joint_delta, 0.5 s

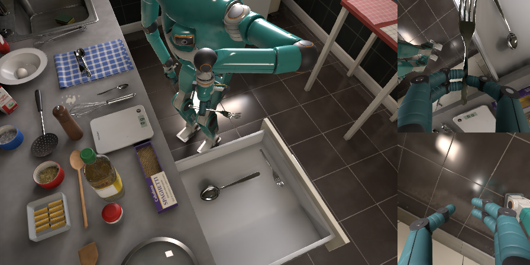R joints 9 27 -94 42 6 -22 3, -102 -345 328, -19 -12 -97, 1 99 -13, 30, tips 0 -24 146, 12 22 147, -12 22 147. L joints 89 96 -59 125 -74 91 78, 377 318 1015, 1 1 -100, 89 45 1, 2, tips 0 11 130, 12 -7 131, -12 -8 130. Torso joints 451. Base. Camera 879 693 1832, -42 -34 -84, -62 78 0

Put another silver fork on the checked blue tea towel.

R500500500500501500500501t500500500i500500500m500500500 L537477532552546530499498t500497498i500503498m500503498 B500500500
